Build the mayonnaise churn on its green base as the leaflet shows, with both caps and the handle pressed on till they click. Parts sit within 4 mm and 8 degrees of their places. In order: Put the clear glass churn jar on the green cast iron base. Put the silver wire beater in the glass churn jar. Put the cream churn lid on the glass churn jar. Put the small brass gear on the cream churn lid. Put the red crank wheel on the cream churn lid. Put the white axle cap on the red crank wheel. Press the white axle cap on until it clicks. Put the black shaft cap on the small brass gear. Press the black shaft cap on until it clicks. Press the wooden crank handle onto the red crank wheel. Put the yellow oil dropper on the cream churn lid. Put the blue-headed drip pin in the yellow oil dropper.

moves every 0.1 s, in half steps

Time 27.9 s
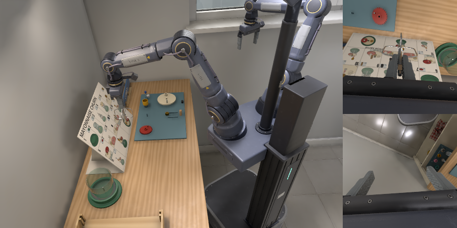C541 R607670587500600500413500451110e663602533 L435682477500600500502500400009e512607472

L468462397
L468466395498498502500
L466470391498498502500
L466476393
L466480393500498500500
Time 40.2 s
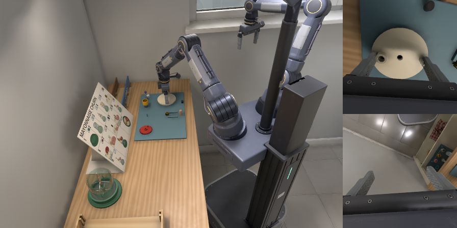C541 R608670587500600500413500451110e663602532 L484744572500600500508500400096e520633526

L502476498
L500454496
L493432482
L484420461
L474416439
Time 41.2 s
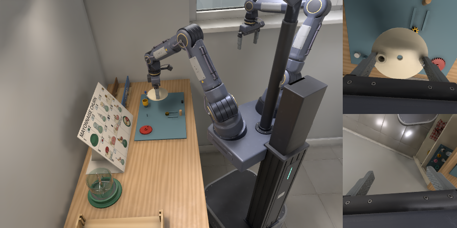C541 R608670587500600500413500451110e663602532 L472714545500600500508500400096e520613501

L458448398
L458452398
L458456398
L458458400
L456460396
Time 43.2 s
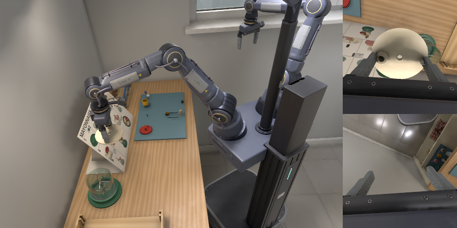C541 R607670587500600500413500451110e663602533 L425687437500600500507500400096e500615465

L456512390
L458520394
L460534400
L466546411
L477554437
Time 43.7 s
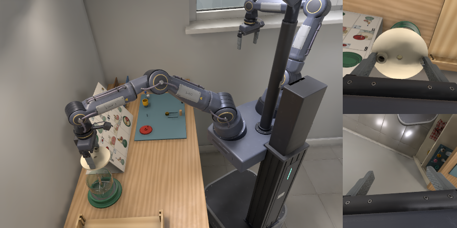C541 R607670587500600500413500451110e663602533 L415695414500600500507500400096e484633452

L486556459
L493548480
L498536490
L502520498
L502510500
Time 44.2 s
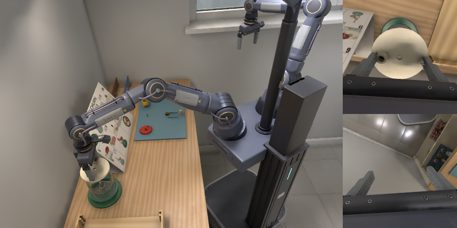C541 R607670587500600500413500451110e663602533 L413706408500600500507500400096e480640449

L502504500
hold
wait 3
L504496500
L506496500
hold
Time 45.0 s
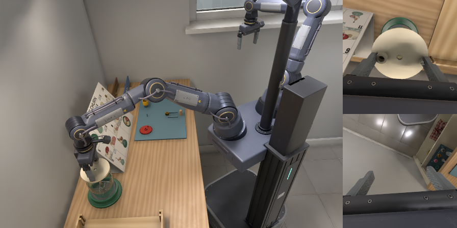C541 R607670587500600500413500451110e663602533 L413707408500600500507500400096e480640449

L504496500
hold
hold
L502500500
L502502500
L500506500
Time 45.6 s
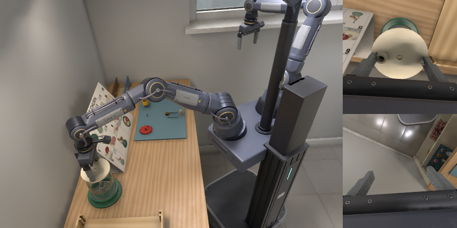C541 R607670587500600500413500451110e663602533 L413707409500600500507500400096e480640449

L502508500
L502510498
L502508500e494508506
L504508500
L504508500
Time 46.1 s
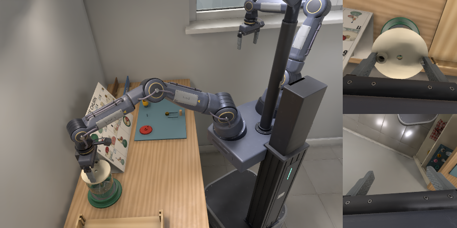C541 R607670587500600500413500451110e663602533 L413710409500600500507500400096e479642450

L504508498
L502508498
L502508498
L502508498
L504508500
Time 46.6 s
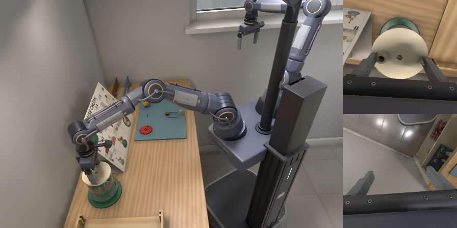C541 R607670587500600500413500451110e663602533 L413713409500600500507500400096e479642450

L504508500
L502508500
L502508500
L502508498
L504508498
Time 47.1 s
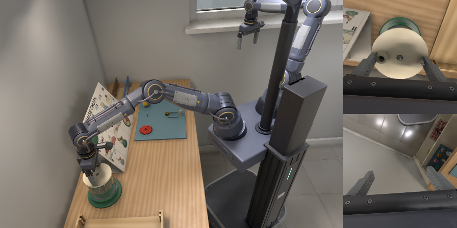C541 R607670587500600500413500451110e663602533 L413716409500600500507500400096e478643450

L504508498
L502508500
L502508500
L502508500
L504508500
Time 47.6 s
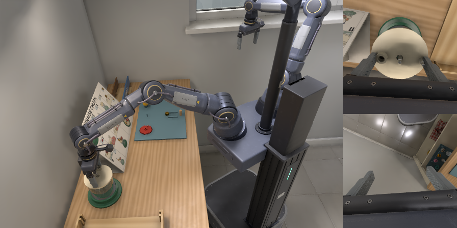C541 R607670587500600500413500451110e663602533 L413719409500600500507500400096e478644450

L504508500
L502506500
hold
hold
hold
L502498500
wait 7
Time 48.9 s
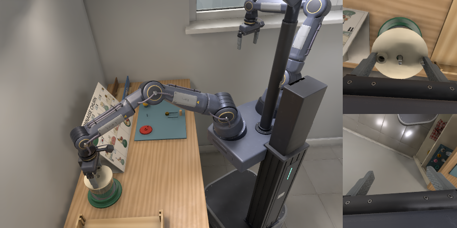C541 R607670587500600500413500451110e663602533 L413720409500600500507500400096e478644450

L502498500500500500512
hold
hold
hold
L504492498
L504468498
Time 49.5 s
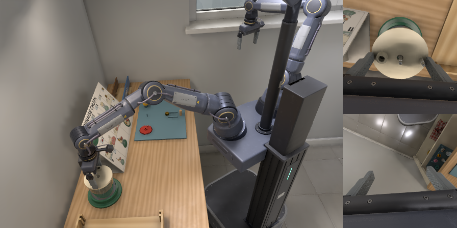C541 R607670587500600500413500451110e663602533 L413720409500600500507500400108e478644450

L504442498500504500500
L506414502500514500500
L511398512500526500460
L519394529500532500460
L530402547500532500460
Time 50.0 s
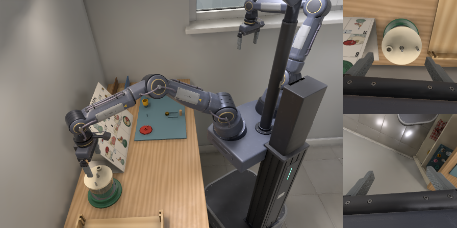C541 R607670587500600500413500451110e663602533 L415699411500600500492500400108e482636451

L541420568502532500500
L549442582502532500460
L556464592500532500460
L558482596500532498470
L558496596500532498500
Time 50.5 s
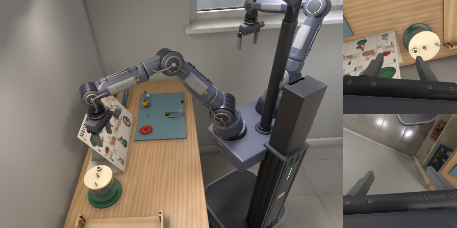C541 R607670587500600500413500451110e663602533 L427686433499600500464500407060e499616461

L558504596500532500500
L558514596500532500500
L558520596500532500500
L556526596500532498500
L556528594500532498500
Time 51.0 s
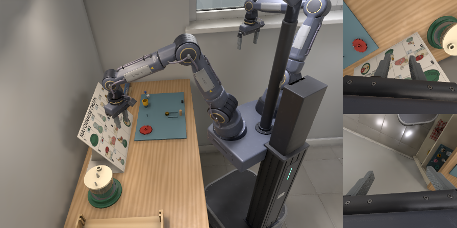C541 R607670587500600500413500451110e663602533 L441690458500600500439500421038e515605460

L554532592500530500500
L554534590502530500500
L554538590502532500500
L554540590500532500500
L554542590500532500500
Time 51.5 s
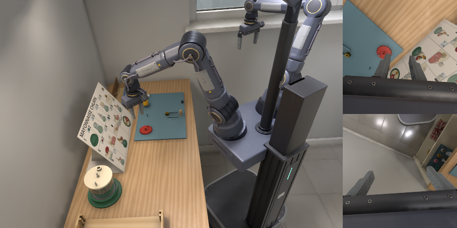C541 R607670587500600500413500451110e663602533 L453699479500600500421500439038e520603459

L552544588500532500500
L552548590502532500500
L552548590502532500500
L552550588500532498500e484508553
L553552584500532500500
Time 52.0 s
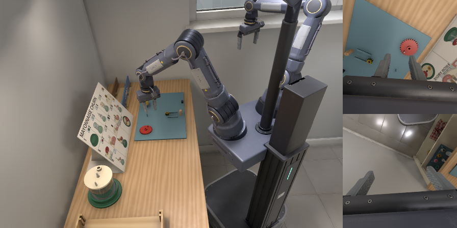C541 R607670587500600500413500451110e663602533 L467712505500600500406500466038e516605468

L551554586500532500500
L551554582502530500500
L549556582502530500500
L549560580502532500500
L543558574500534500500
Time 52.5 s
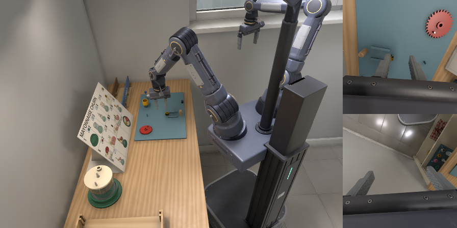C541 R608670587500600500413500451110e663602532 L480727527500600500400500494038e512610485

L534554561500532500500
L524548541502532500500
L515542521502530500500
L506524506502518500500
hold
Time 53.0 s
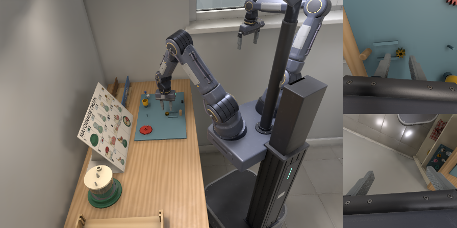C541 R608670587500600500413500451110e663602532 L485738536500600500402500519038e508617496

L500498498500500500500
hold
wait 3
L498500498
L498500496
hold
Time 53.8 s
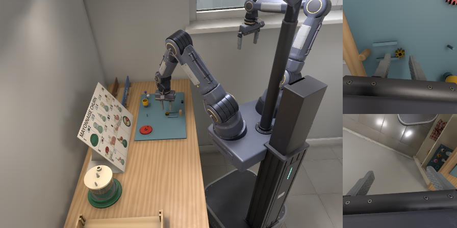C541 R608670587500600500413500451110e663602532 L485739536500600500402500519038e508617496

hold
L500500500
L500512500500506500500
L502524502500512500500
L502534502500514500500
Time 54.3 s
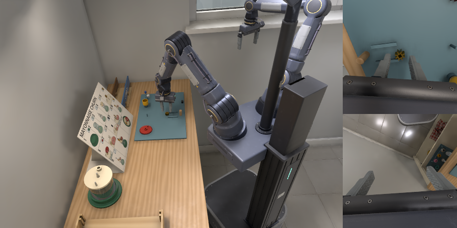C541 R608670587500600500413500451110e663602532 L485742537500600500403500524038e507618497

L500536500500514500500
L500528498
L502518498
hold
L502502498
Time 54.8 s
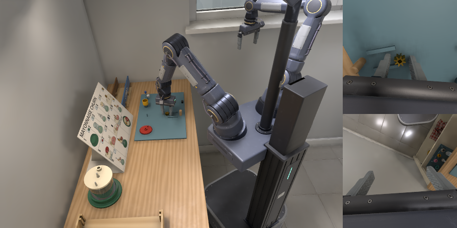C541 R608670587500600500413500451110e663602532 L485748537500600500404500529038e504622501

hold
L500498500500502500474
L500498500
hold
hold
hold
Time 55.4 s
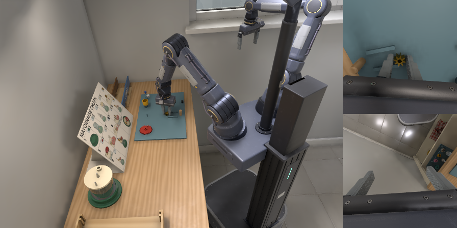C541 R608670587500600500413500451110e663602532 L485748537500600500405500530024e504622501

hold
hold
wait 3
L502478498502490500500
L498458492502480500500
L487448471500476500500
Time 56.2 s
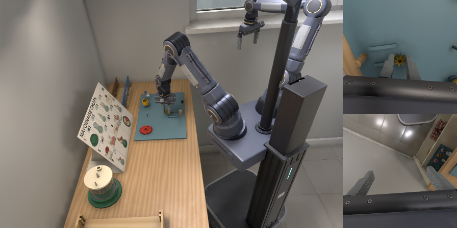C541 R608670587500600500413500451110e663602532 L485743536500600501402500521023e505620498

L472448447498478500500
L459450426500476500500
L453452414500476500500
L452456408500476500500
L452458408500478500500
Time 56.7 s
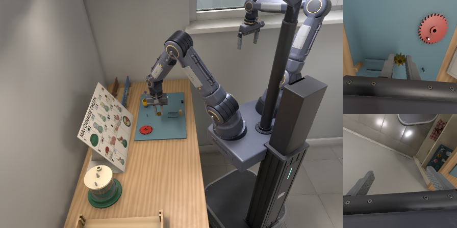C541 R607670587500600500413500451110e663602532 L474731516500600501400500500023e507612482

L450460406500478500500
L450460408498478500500
L450462408498476500500
L450464408500476500500
L448464404500476500500
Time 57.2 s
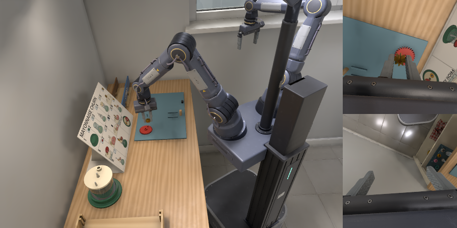C541 R607670587500600500413500451110e663602533 L460721493500600501402501480023e510608468

L450466406500478500500
L448466406500476502500
L450468408500478502500
L448468404498476500500
L450470404498476500500
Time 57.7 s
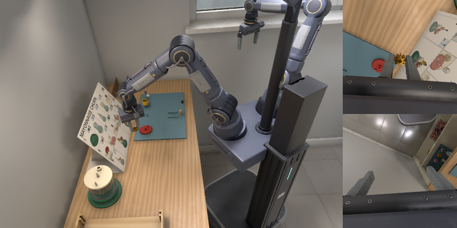C541 R607670587500600500413500451110e663602533 L447713468500600500408500460023e510608462

L450472406500476500500
L450472404500478502500
L448474402500478502500
L448474402500476500500
L448478406500476500500
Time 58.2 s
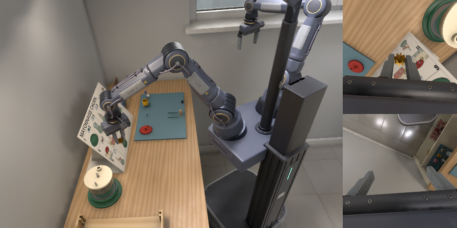C541 R607670587500600500413500451110e663602533 L433707444500600501418501442023e503613460

L448480404500478500500
L448482402500478502500
L450486404500476502500
L452492406498476502500
L452500408498476500500
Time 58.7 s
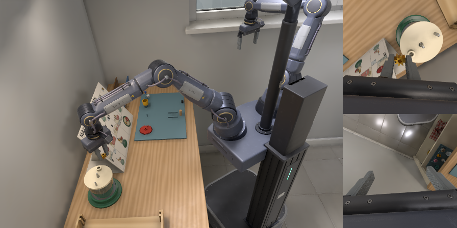C541 R607670587500600500413500451110e663602533 L419704420500600500432500427023e490626454

L459510424500478500500
L468520441500480502500
L481524463500486502500
L493524482
L500518494
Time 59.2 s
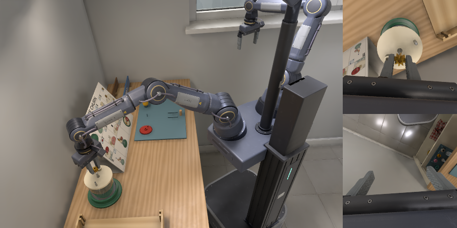C541 R607670587500600500413500451110e663602533 L413709409500600500442500419023e481639446

L502512498
hold
L502500500
hold
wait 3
L506496502
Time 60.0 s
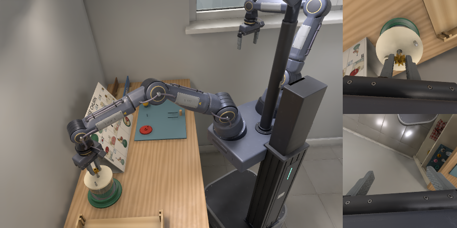C541 R607670587500600500413500451110e663602533 L413711409500600500442500419023e481640446

hold
hold
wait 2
L500502498
L500506498
L500508500
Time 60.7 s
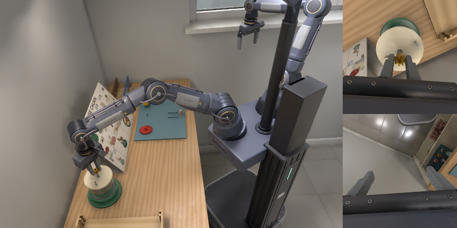C541 R607670587500600500413500451110e663602533 L413711409500600500442500419023e481640446

L502508500
L502510500
L502510500
L502510500
L504510500
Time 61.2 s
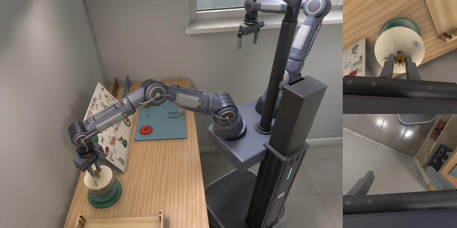C541 R607670587500600500413500451110e663602533 L413714409500600500442500419023e480641446

L504510500e496506508
L504508498
L502510498
L502508498
L502508500
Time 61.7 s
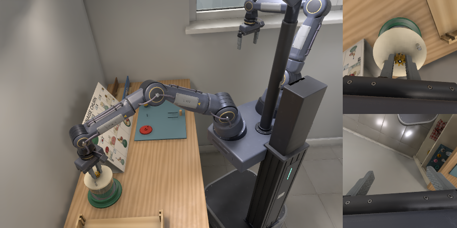C541 R607670587500600500413500451110e663602533 L413717409500600500442500419023e479642447

L502508498
L502510500
L504508498
L504504500
hold
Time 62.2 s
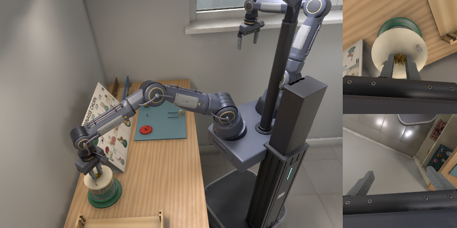C541 R607670587500600500413500451110e663602533 L413719409500600500442500419023e479643447

hold
L502498500
hold
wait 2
L504498498500500502510
L504498498500500502508
